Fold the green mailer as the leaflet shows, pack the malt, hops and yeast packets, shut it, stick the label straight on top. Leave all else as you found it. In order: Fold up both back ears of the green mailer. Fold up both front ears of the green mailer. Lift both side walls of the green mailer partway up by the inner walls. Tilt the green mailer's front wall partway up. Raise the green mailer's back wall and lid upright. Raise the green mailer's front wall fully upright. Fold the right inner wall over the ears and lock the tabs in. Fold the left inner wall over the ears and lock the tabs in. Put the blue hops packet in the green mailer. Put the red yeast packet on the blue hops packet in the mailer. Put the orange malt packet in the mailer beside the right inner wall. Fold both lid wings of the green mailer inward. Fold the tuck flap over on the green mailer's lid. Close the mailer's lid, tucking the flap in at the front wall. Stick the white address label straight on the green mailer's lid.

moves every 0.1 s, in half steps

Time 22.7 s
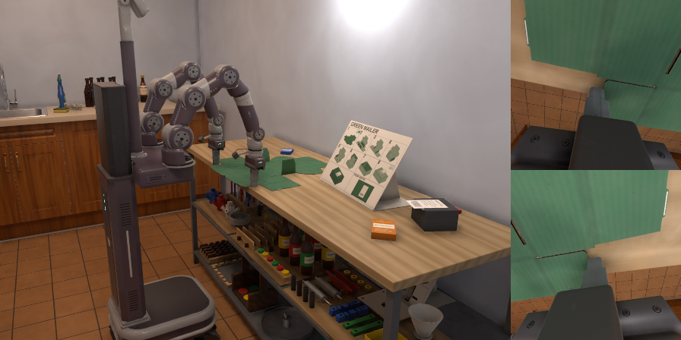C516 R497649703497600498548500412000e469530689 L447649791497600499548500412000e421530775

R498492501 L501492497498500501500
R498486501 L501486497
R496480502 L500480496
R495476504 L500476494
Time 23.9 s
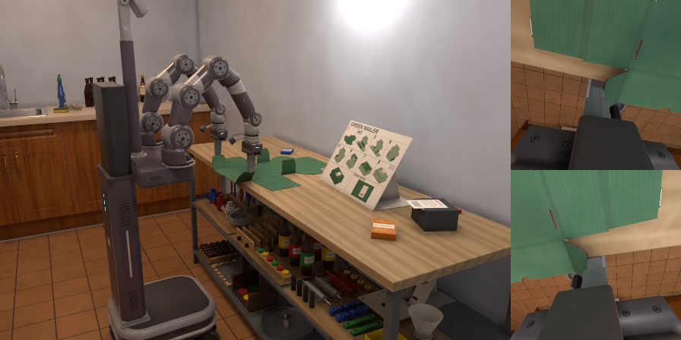C516 R494634709497600498548499412000e459522688 L451634785496600498548500412000e415522768

R500496496510500504500 L497496503491500495500
R512508476516500508500 L486508523484500492500
R516520470520500511500 L482520529480500489500
R514530471520500511500 L482532529480500489500
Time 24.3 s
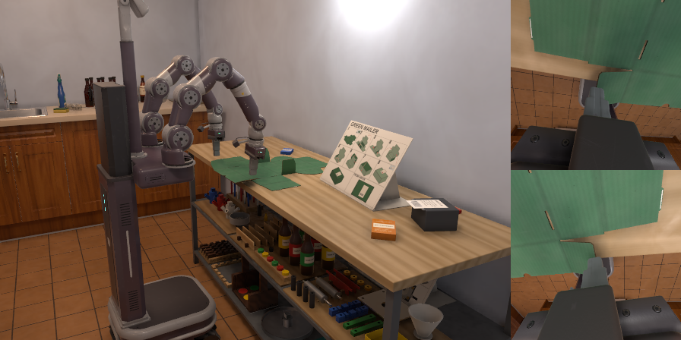C516 R496637704490599510547514413000e463523683 L448638789503599486548486413000e414523773

R511544478519500509500 L487544521483500490500
R506548489516500507500 L492548512485500491500
R501530493508500503500 L495530504491500495500
R498508496503498501500
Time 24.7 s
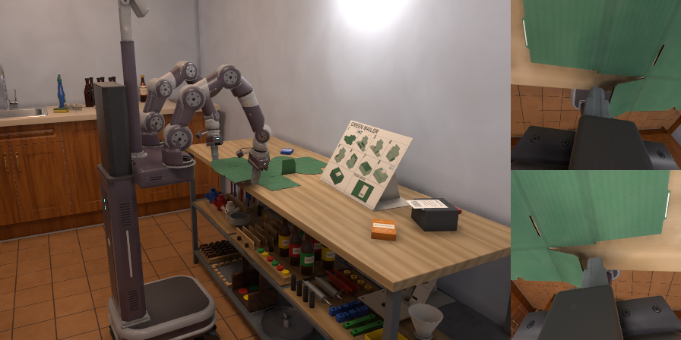C516 R498645702485597519546524415000e471530680 L447646792508597476547476415000e415530782

L497498499
hold
R498500501 L500498500499500498500
R495504504503502501500 L502502495497500497500
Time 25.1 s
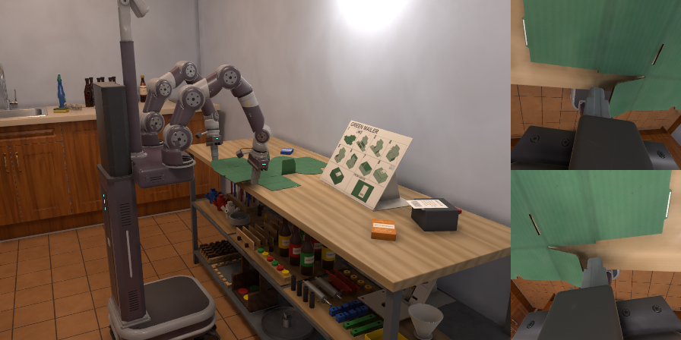C516 R497645702485597519547524415000e471530680 L447646792509597476547475415000e415530782

R490506508507502501500 L504506490494500496500
R489506511510500502500 L505506487491500493500
R489502511511500506500 L505500487488500492500
R489492511512500508500 L507488484488500492500
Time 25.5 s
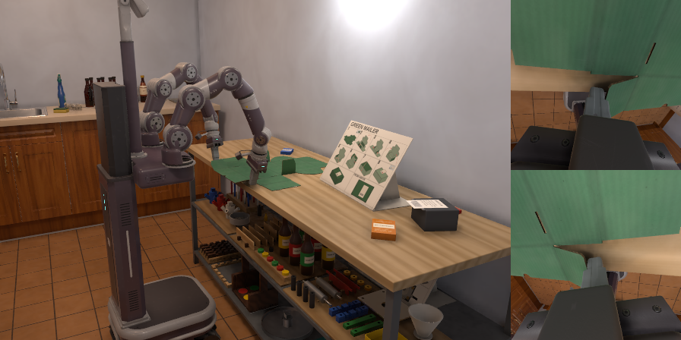C516 R495646704482595527545532417000e473531680 L449646789513594469545466417000e416532784

R490480513514500507500 L508478484491500493500
R487472521 L511470474494500496500
R482468529 L516468465498500501500
R477468540497500497500 L521468457506500504500
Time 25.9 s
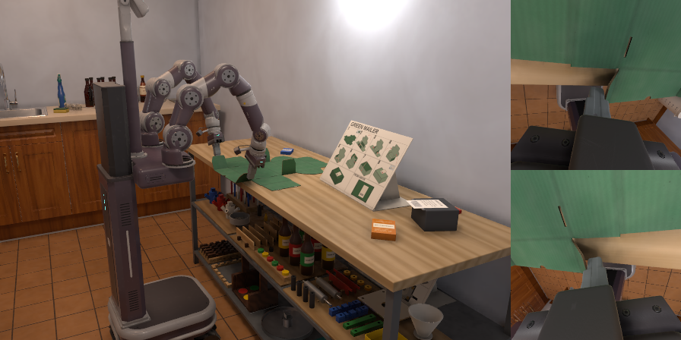C516 R492640710480593531545537418000e470529680 L452640783514593467545464418000e414528780

R473472546491500495500 L527472450511500506500
R471478551491500495500 L530480447508500503500
R470484553495500498500 L530488447
R470498553 L526502448
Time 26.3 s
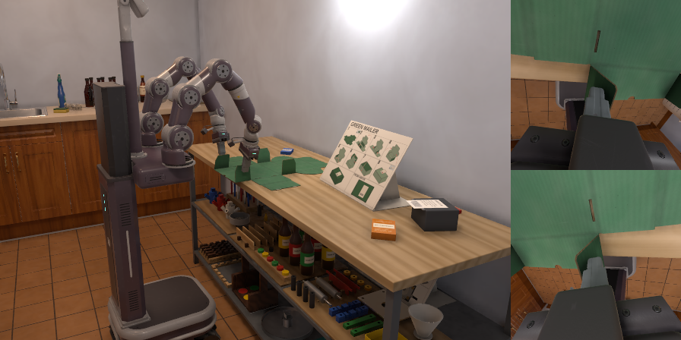C516 R486636722483595525545530416000e462524687 L459637771512595472545469416000e416524770

R471510551 L525516451
R476522542 L522526459
R479530533 L517530467
R484532524 L512530476
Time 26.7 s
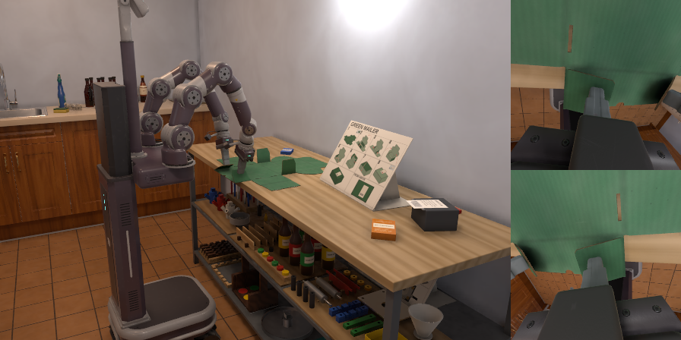C516 R481642730482595525545531416000e462527694 L463643763512595471545469416000e422528767

R489530515 L507530484
R495522509 L502520490
R498508501 L499504498
R504480490 L491476510
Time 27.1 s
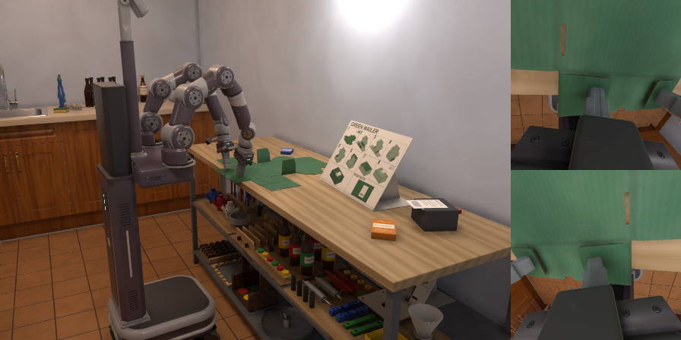C516 R480646732482595526545531416000e463531696 L464646762512595471545469416000e425531767

R512456476 L483454527
R521450457497500497500 L473450546505500502500
R531460439491500495500 L464462560509500507500
R540478429484500492500 L463480574517500510500
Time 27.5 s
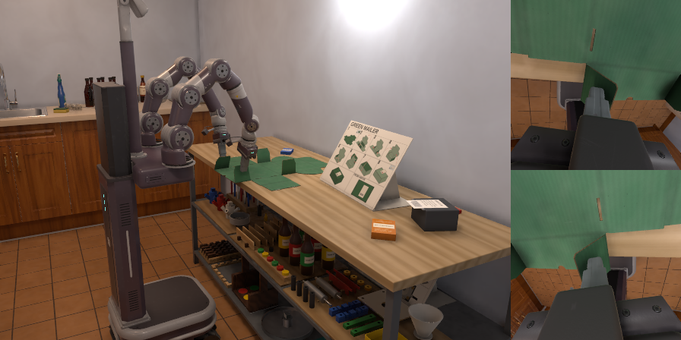C516 R486636721485596522546527415000e461524689 L458637773510596476546474415000e417524769

R548494428476500488500 L467494583522500512500
R568500433481500491500 L482500592517500510500
R585502443489500494500 L499502602511500506500
R597506458493500494500 L518504605510500502500
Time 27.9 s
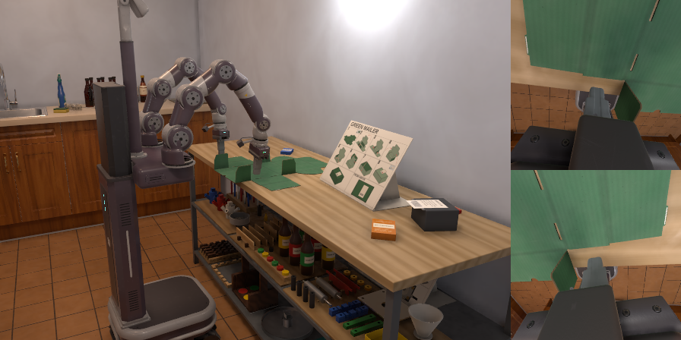C516 R503636708491599511547514413000e466525685 L456637794504599486547486413000e417525775

R603506472495500493540 L531504602509500501540
R604506479495500493540 L539506599509498501540
R603510481496500491540 L539510594508498499540
R575530488497500493540 L527528567506500500540
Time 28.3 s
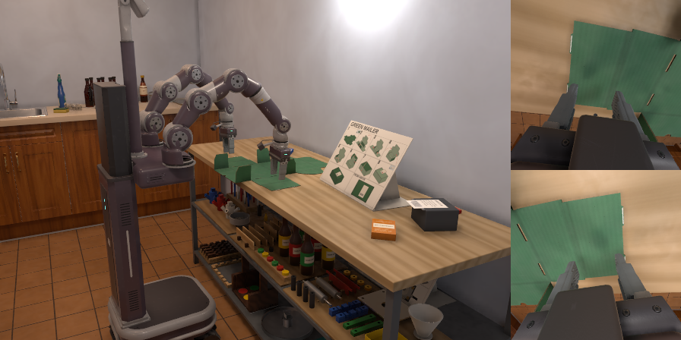C516 R525639704495599509547510413073e478534683 L464640814504599490548490413069e422534786

R541544494 L515542537506500500500
R516532496 L507530517
L500510504
hold
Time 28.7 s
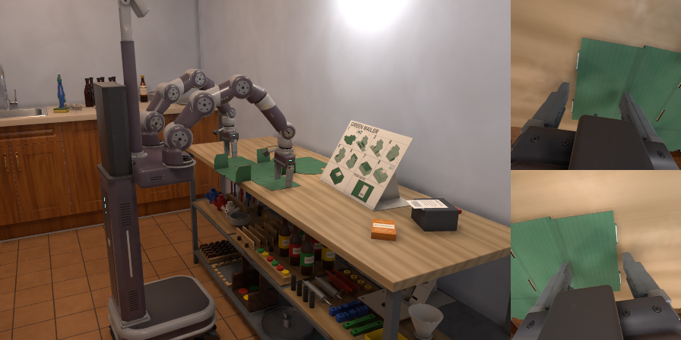C516 R528645703496600508548509413080e482539684 L465645817504600492548491413080e425539789

hold
hold
hold
hold
L498498501
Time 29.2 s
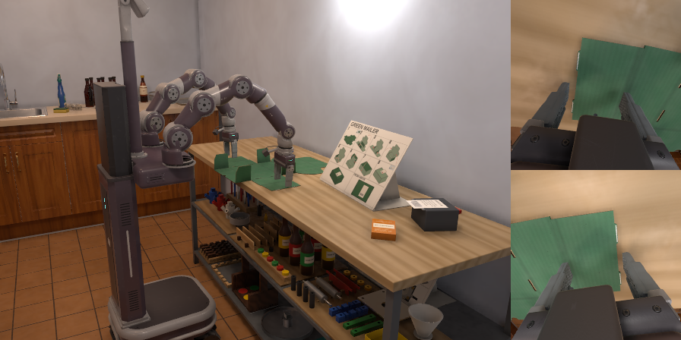C516 R528645703496600508548509413080e482539684 L465645818504600493548492413080e425539789

hold
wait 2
R499502498 L499504498
R500510500 L502510499
R501514502 L502514499
